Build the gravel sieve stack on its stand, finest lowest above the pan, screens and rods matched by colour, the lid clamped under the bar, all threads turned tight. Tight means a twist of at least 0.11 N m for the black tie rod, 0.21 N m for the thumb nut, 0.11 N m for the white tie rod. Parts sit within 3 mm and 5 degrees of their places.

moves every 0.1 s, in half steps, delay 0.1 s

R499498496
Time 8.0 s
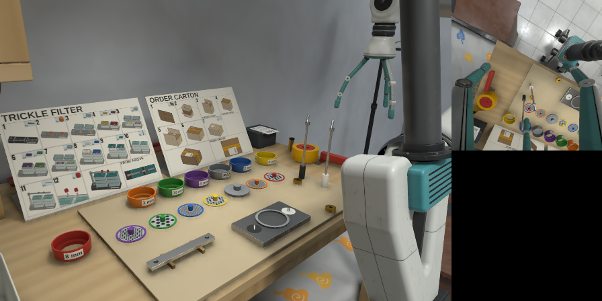C519 R608549495500600500423500436175t500404700i583548700m417548700e676490437

R499484496500492500500t500506500i495497500m505497500e505512515
R499466496500482500500t500512500i490494500m510494500e507514523
R500448498500472500500t500512500i490494500m510494500e503512524
R502440498500468500500t500511500i491495500m509495500
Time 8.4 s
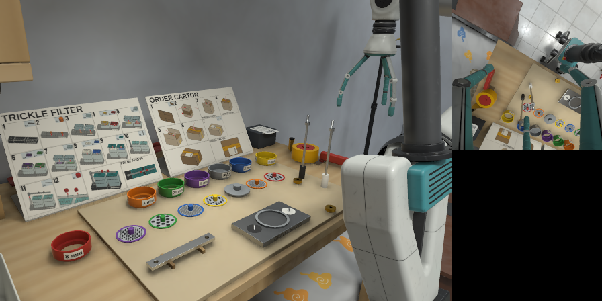C519 R607546495500600500427500432161t500413700i575543700m425543700e676491439

R499450496500444500500t500511500i490495500m510495500
R499468496500410500500t500511500i491495500m509495500
R500486498500378500500t500511500i491495500m509495500
R500494498500362500500t500511500i491494500m509494500e516538544
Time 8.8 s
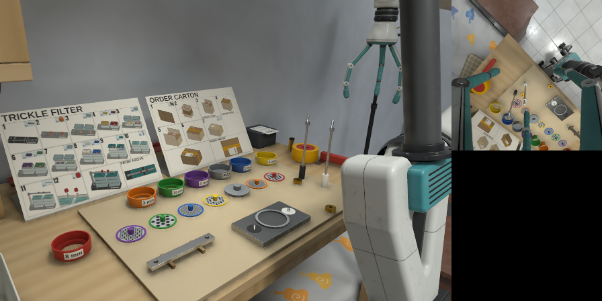C519 R607539494500600500455500411134t500428700i564537700m436537700e676492443

R500496498500354500500t500511500i491494500m509494500e509522525
R499496496500354500500t500511500i490494500m510494500e503504503
R499496494500352500500t500511500i490495500m510495500e503506505
R499498496500352500500t500511500i490495500m510495500e504510509
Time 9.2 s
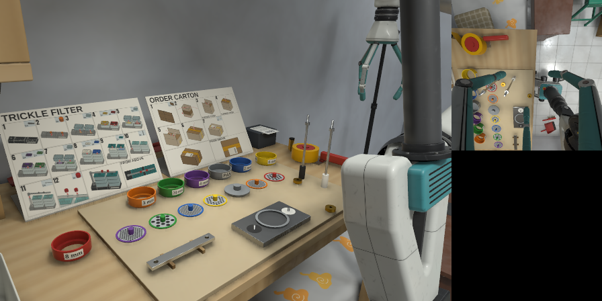C519 R608539495500600500532500405105t500442700i552530700m448530700e678496448

R499498496500380502500t500511500i490494500m510494500
R499498496500424502500t500512500i490494500m510494500
Rt500512500i490494500m510494500
Rt500512500i490494500m510494500
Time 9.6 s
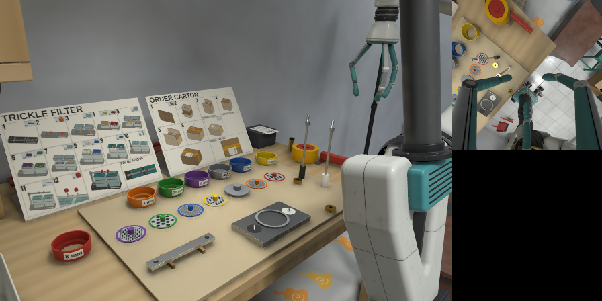C519 R607539495499600500581500441076t500457700i539523700m461523700e678498449

Rt500512500i489494500m511494500
Rt500506500i489494500m511494500
Rt500506500i495497500m505497500
R500498498t500504500i495497500m505497500e502500500
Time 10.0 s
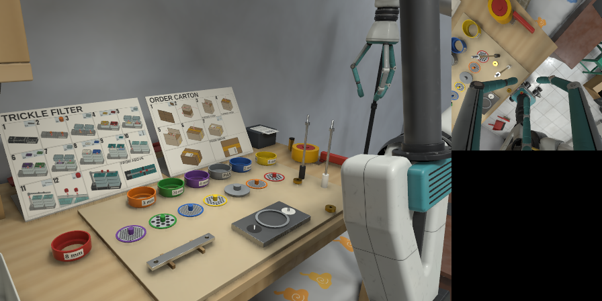C519 R607539495499600499582500443048t500470700i526515700m474515700e678498450

Rt500508498i493496498m507496498e502496500
Rt500501500i499499500m502499500
Ri501500500e505494503
Ri502501501m498501501e507494505
